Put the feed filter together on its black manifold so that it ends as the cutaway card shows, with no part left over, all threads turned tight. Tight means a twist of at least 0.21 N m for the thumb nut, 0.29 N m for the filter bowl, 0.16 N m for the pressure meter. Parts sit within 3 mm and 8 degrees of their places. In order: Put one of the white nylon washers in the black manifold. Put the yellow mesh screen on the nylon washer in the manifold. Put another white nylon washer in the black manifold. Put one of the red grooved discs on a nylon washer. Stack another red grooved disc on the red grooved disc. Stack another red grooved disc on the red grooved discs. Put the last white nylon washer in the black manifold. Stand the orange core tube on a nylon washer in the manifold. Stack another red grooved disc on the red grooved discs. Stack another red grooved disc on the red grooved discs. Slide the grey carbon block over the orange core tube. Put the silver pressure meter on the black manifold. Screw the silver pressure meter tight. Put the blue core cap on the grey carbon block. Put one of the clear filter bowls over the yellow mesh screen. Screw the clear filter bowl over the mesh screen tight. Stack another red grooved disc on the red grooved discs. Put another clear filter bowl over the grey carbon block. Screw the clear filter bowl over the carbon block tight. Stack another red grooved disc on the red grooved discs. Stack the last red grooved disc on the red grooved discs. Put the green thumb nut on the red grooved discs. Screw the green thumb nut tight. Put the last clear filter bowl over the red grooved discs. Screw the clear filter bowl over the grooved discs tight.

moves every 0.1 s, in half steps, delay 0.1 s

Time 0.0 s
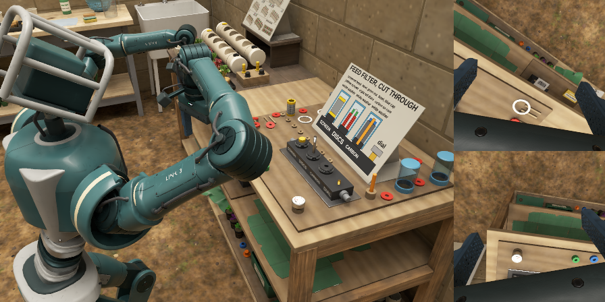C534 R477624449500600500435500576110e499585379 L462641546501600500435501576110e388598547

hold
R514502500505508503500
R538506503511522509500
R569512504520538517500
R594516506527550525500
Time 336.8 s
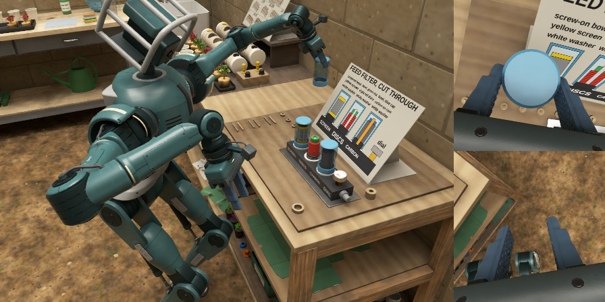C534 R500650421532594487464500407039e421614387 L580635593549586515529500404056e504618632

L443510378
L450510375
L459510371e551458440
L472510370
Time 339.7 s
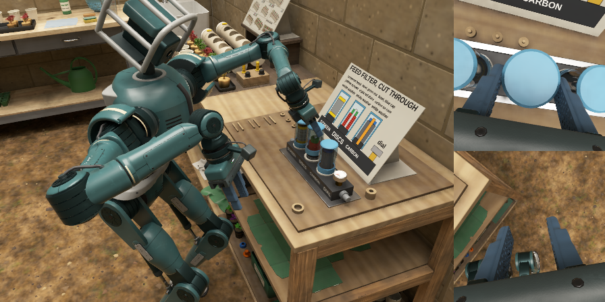C534 R500650421532594487464500407039e421614387 L566665526547587514529500404056e532612593

L500508500
L500508500
L500508500
L500510500
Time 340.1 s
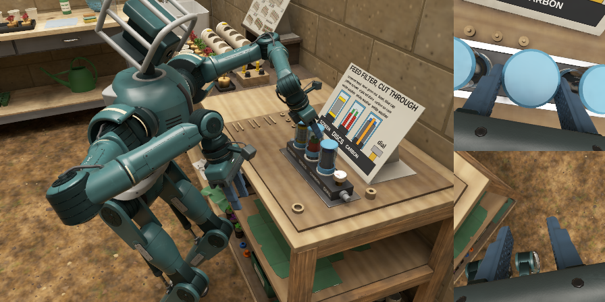C534 R500650421532594487464500407039e421614387 L566667526547587514529500404056e532613592

L502510501
L500510500
L500504500499500502500
L500500500
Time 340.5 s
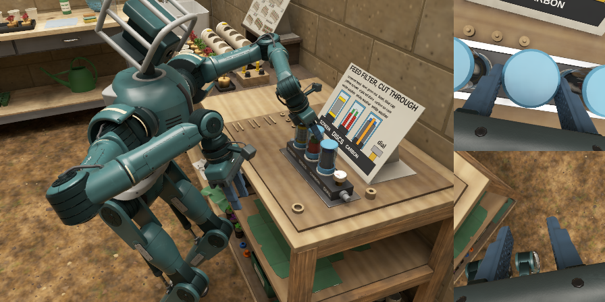C534 R500650421532594487464500407039e421614387 L566668526547587514529500404056e532614592

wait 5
L498500499500500500513
hold
hold
L500500500499500502500
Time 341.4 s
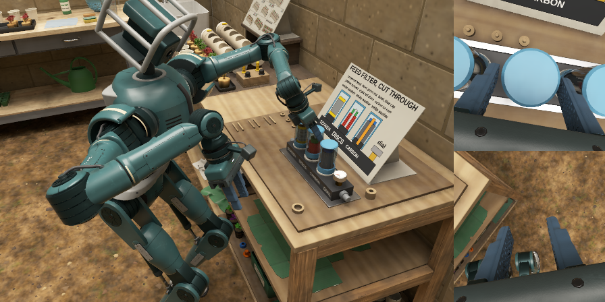C534 R500650421532594487464500407039e421614387 L566668526547587515529500404069e532614592

hold
hold
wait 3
L499500502
hold
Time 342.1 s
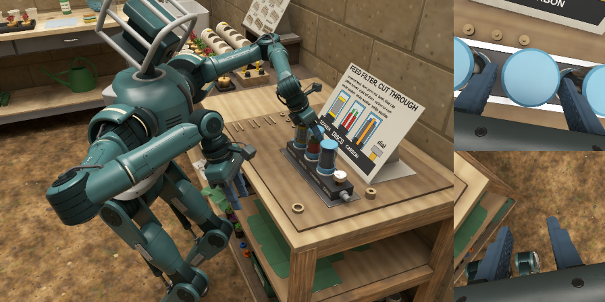C534 R500650421532594487464500407039e421614387 L566668526547587514529500404069e532614593

hold
hold
L502478501
L502456501499500502500
L503446499496502517500
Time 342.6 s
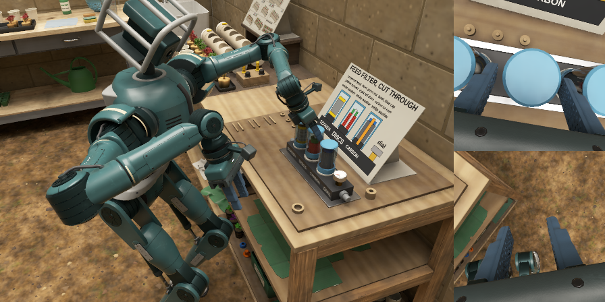C534 R500650421532594487464500407039e421614387 L566664526547587514529500404069e531612593

L503454499493506533500
L503476499487508549500
L500498500485510557500
L498512499486510551500
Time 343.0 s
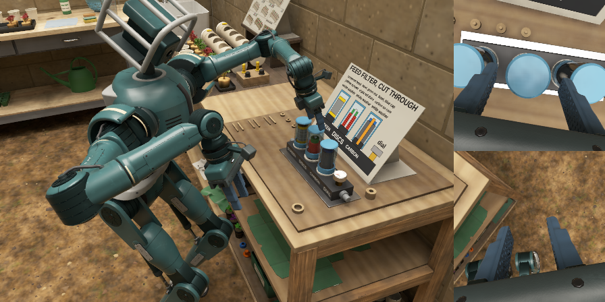C534 R500650421532594487464500407039e421614387 L566658526522597506524501403069e531613594

L498512499491506537500
L498508499495502518500
hold
hold
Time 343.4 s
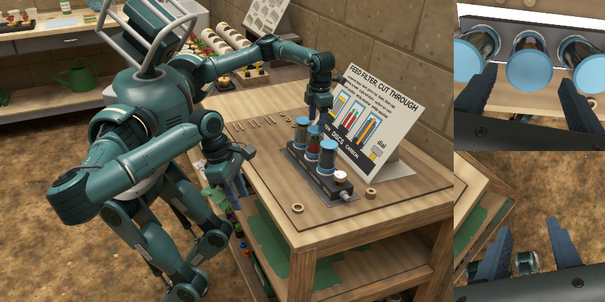C534 R500650421532594487464500407039e421614387 L566660526500600500520500402069e532615592

L500500500500500500500
hold
L500502500
L500512500
L502522501
L502528501
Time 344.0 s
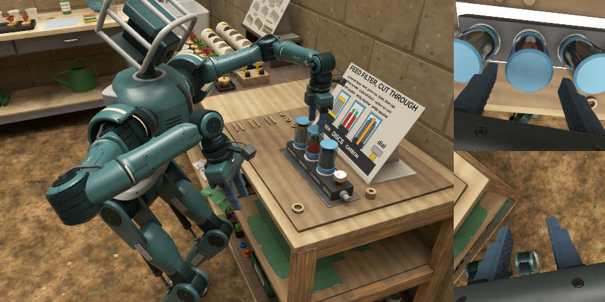C534 R500650421532594487464500407039e421614387 L566662526500600500520500402069e532616593

L500528500
L498528499
L500526500
L500516500
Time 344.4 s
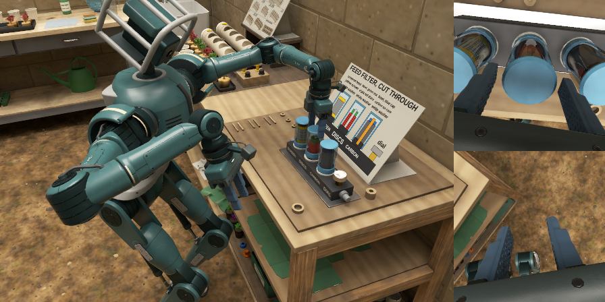C534 R500650421532594487464500407039e421614387 L566668526500600500520500402069e533619593

L500506500
hold
hold
L500500500500500500480
hold
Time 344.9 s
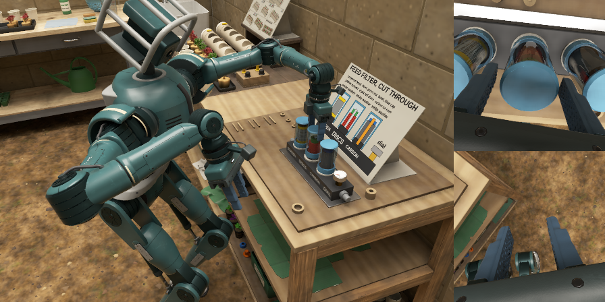C534 R500650421532594487464500407039e421614387 L566669526500600500520500402069e533619593

hold
hold
hold
hold
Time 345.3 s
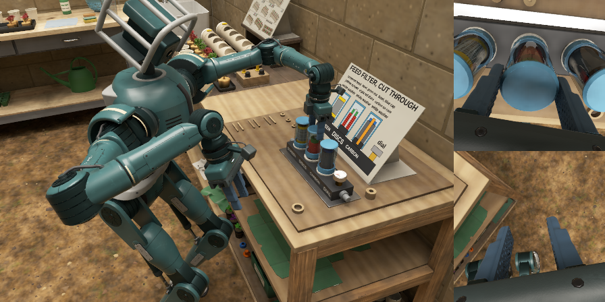C534 R500650421532594487464500407039e421614387 L566669526500600500520500402056e533619593

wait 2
L500500500500548500500
L500500500500596500500
L500500500500616500500e500500500
L500500500500616500500
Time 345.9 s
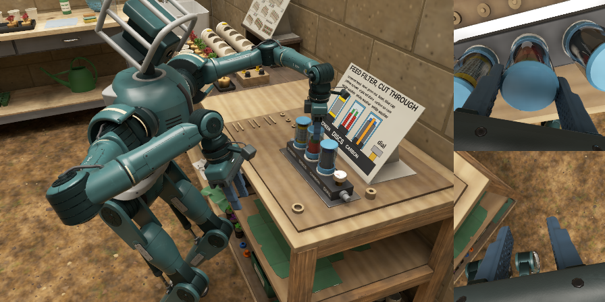C534 R500650421532594487464500407039e421614387 L566669526500600500457500410056e533619593

L500500500500616500500
L501500498500618500500
L501500498500620500500
L500500500500618500500
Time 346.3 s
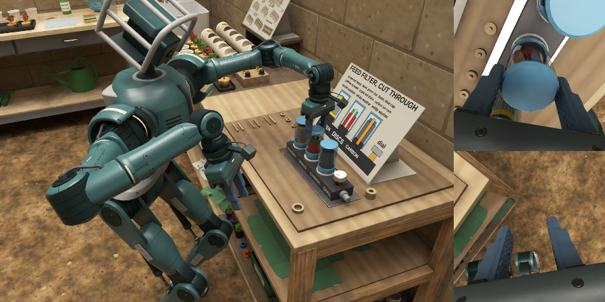C534 R500650421532594487464500407039e421614387 L566669526500600499404500473056e533621593

L500500500500616500500
L500500500500618500500e500498500
L501500498500618500500
L501500498500618500500
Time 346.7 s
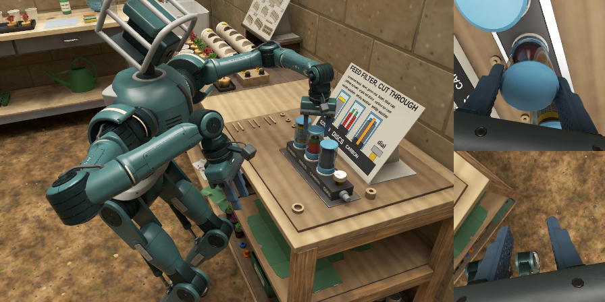C534 R500650421532594487464500407039e421614387 L566669526500600499411500545056e533621593

L500500500500618500500
L500500500500618500500
L500500500500618500500
L500500500500618500500
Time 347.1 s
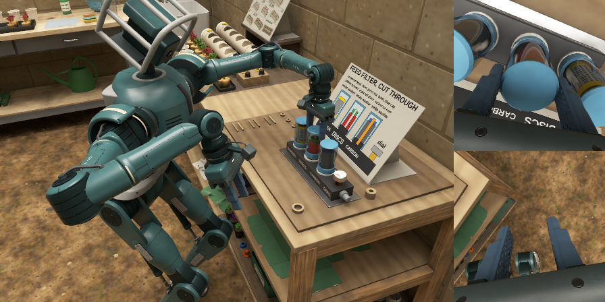C534 R500650421532594487464500407039e421614387 L566669526500600499475501597056e533623593

L501500498500618500500
L501500498500620500500e500500500
L500500500500618500500
L500500500500608500500
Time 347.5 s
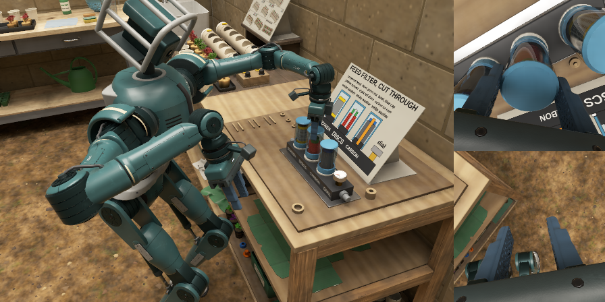C534 R500650421532594487464500407039e421614387 L566669526499600499556501583056e533623593

L500500500500572500500
hold
hold
hold
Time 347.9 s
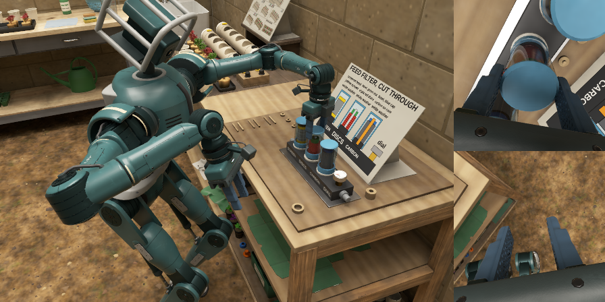C534 R500650421532594487464500407039e421614387 L566669526499600499579501561056e533624593

L500500500500500500510
hold
hold
hold
L500500500500474500500
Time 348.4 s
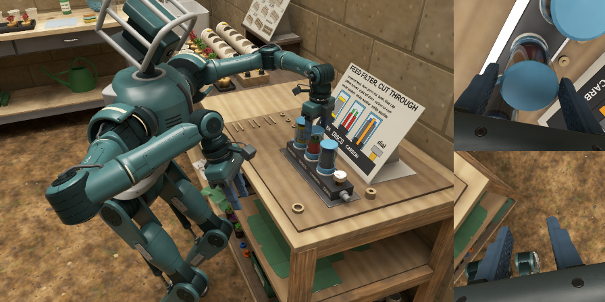C534 R500650421532594487464500407039e421614387 L566669526499600499579501561066e533624593

L500500500500430500500
L500500500500396500500e499490497
L500500500500386500500
L501498498500386500500
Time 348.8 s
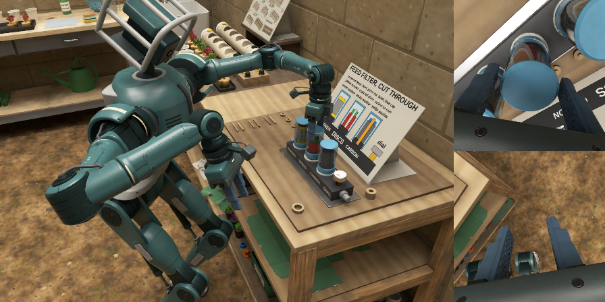C534 R500651421532594488464500407039e421615387 L566670526499600499537501593066e533623593

L500498500500384500500
L500500500500384500500
L500502500500382500500
L500500500500384500500
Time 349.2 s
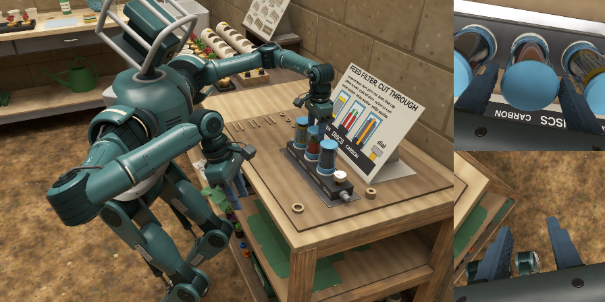C534 R500650421532594488464500407039e421615387 L566669526500600499456501590066e533623593

L500500500500384500500e500492500
L500500500500382500500
L500500500500382500500
L500500500501384498500
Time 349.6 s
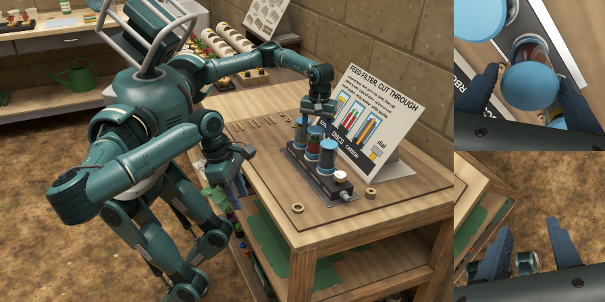C534 R500650421532594487464500407039e421614387 L566669526500600499404500526066e533621593

L500500500501382498500
L500500500498384499500e498492503
L500500500498384499500
L500500500500384500500
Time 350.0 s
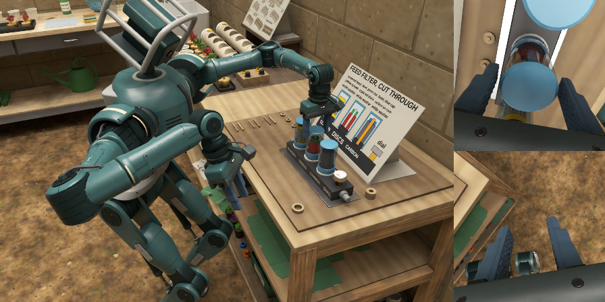C534 R500650421532594487464500407039e421614387 L566669526501600499416500445066e533620593

L500500500500384500500
L500500500500384500500
L500500500500384500500e498488499
L500500500500382500500
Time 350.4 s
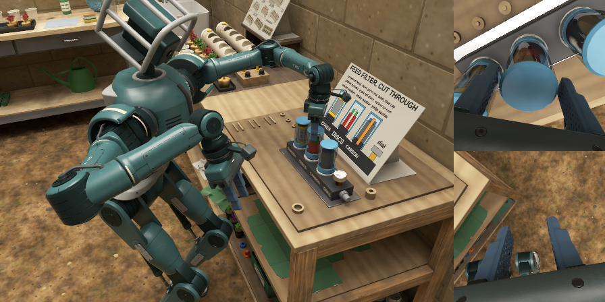C534 R500650421532594487464500407039e421614387 L566669526500600500485500401066e533619593

L500498500500382500500
L500500500500384500500
L500500500500384500500
L500500500500384500500
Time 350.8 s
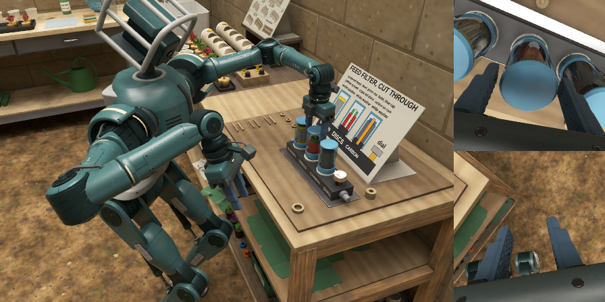C534 R500650421532594487464500407039e421614387 L566669526500600500571500430066e533618593

L500500500500382500500e498490499
L500500500500408500500
L500500500500454500500
hold
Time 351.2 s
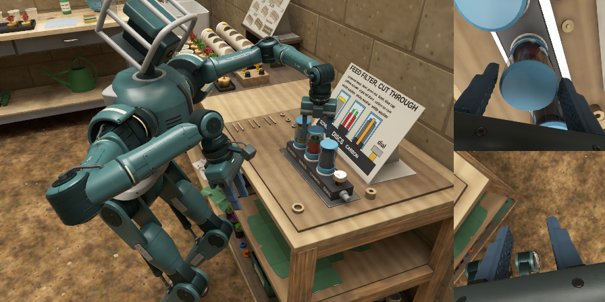C534 R500650421532594487464500407039e421614387 L566669526499600500599501484066e532617593

hold
L500500500500500500483
hold
hold
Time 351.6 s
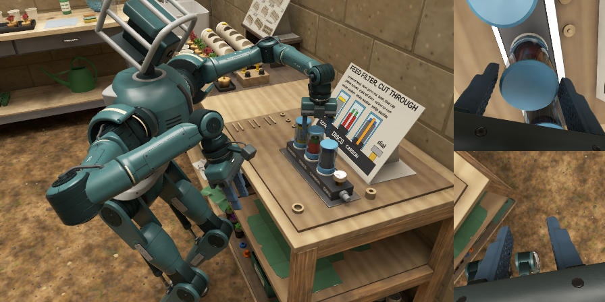C534 R500650421532594487464500407039e421614387 L566669526500600500599500486060e532617593

hold
hold
L500500500500500500492
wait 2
L500500500500548500500
L500500500500594500500
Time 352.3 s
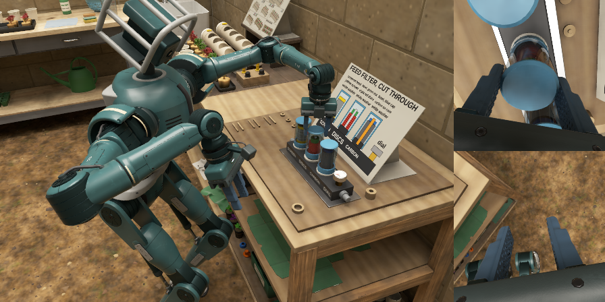C534 R500650421532594487464500407039e421614387 L566669526499600500599501483056e532617593

L502500501500616500500
L502500501500616500500
L502500501500616500500
L502500501500616500500e500498500
